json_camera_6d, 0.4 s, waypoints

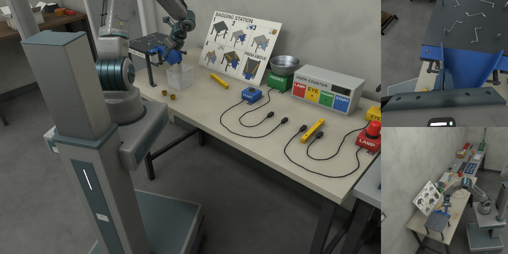R -122 -346 1401, -48 46 75, 53 -53 67, 2. Base. Camera 684, -7 -81 -58
{"arm": {"position": [-0.122, -0.346, 1.401], "rotation": [-0.697, -0.717, -0.011, 0.530, -0.525, 0.665], "gripper": 0.002}, "base": [0.000, 0.000, 0.000]}

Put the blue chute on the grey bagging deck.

{"arm": {"position": [-0.121, -0.340, 1.406], "rotation": [-0.697, -0.717, -0.012, 0.531, -0.527, 0.664], "gripper": 0.000}, "base": [0.000, 0.000, 0.000]}
